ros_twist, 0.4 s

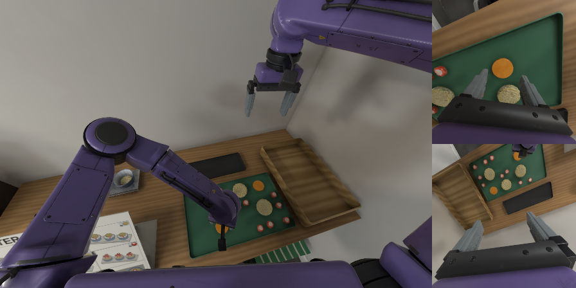R 467 -162 1277, 0 0 -100, 0 100 0, 94. L 265 -33 884, 0 1 -100, 30 95 1, 68. Base. Head -2 49. Camera 128 -5 1530, 65 -2 -76, -4 -100 0

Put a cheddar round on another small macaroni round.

right_twist: {linear: {x: 0.000, y: 0.000, z: 0.000}, angular: {x: 0.00, y: 0.00, z: 0.00}}
right_gripper: {position: 0.094}
left_twist: {linear: {x: -0.003, y: -0.001, z: -0.019}, angular: {x: 0.00, y: 0.00, z: 0.00}}
left_gripper: {position: 0.068}
cmd_vel: {linear: {x: 0.000, y: 0.000}, angular: {z: 0.000}}
head: {pan: 0.00, tilt: 0.00}
